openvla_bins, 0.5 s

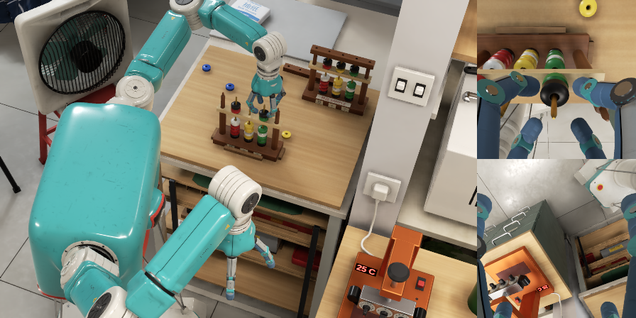R -11 193 1351, -2 65 76, 6 -76 65, 126, tips 0 -73 123, 72 0 123, 0 72 123, -72 0 123. L 74 -145 1982, -3 65 76, 91 -29 28, 41, tips 0 27 123, 28 0 123, 0 -27 123, -28 0 123. Base. Camera 2349, 3 -65 -76

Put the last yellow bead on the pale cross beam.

128 128 128 128 128 128 255 128 128 128 128 128 128 128 128 128 128 128 128 166 83 116 128 138 140 83 128 128 128 128 128 128 128 128 128 128 128 128 128 128 128
